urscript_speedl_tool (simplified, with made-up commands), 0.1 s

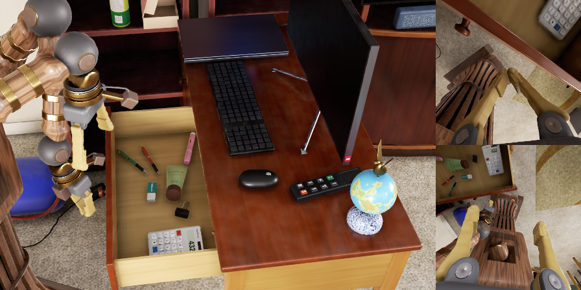R -228 762 788, 0 100 0, -29 0 -96, 100. L -306 1098 901, 21 98 -1, 81 -18 -56, 0. Camera 1208, 1 70 72, 100 -2 0

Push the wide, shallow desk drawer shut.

right: speedl(in_tool([0.000, 0.000, 0.000, 0.00, 0.00, 0.00]), a=5)
right: rq_move(0)
left: speedl(in_tool([0.031, 0.025, 0.074, -0.05, 0.16, 0.12]), a=5)
left: rq_move(255)
